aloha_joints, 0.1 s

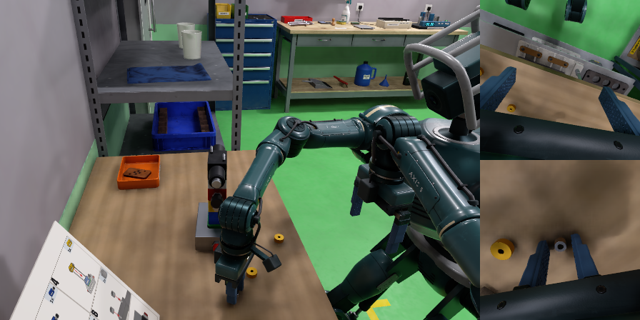R joints 99 -4 -110 50 -69 80 -89, 557 30 16, 0 0 -100, 64 77 0, 30. L joints 104 32 -68 124 118 -106 98, 290 94 188, 0 0 -100, 0 100 0, 110. Torso joints 252. Base. Camera 734 556 646, -28 -83 -48, -95 30 3
[1.823, 0.564, -1.193, 2.161, 2.052, -1.857, 1.709, 1.00, 1.729, -0.071, -1.927, 0.876, -1.206, 1.397, -1.558, 0.27, 0.252, 0.000, 0.000, 0.000]

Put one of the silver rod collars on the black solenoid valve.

[1.823, 0.564, -1.193, 2.161, 2.052, -1.857, 1.709, 1.00, 1.730, -0.070, -1.927, 0.876, -1.206, 1.397, -1.558, 0.00, 0.252, 0.000, 0.000, 0.000]
